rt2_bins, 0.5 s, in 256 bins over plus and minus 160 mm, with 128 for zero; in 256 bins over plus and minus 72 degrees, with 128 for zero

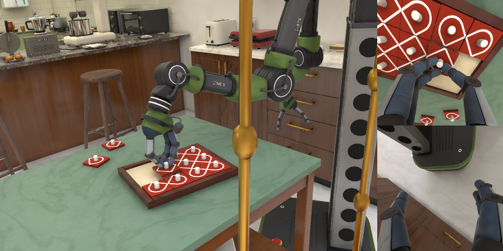R 128 -356 611, -29 33 -90, 96 9 -28, 126, tips 0 -75 146, 12 74 147, -12 74 147. L 420 601 864, -4 -3 -100, 42 90 -5, 2, tips 0 10 146, 12 -12 148, -12 -5 145. Base. Camera 49 1359 1293, 33 -87 -36, -94 -33 -7

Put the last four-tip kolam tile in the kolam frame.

0 128 128 128 128 128 128 0 128 128 128 128 128 128 128 128 128 126 128 122 128 128 128 255 128 128 128 128 128 128 128 128 128 128 128 128
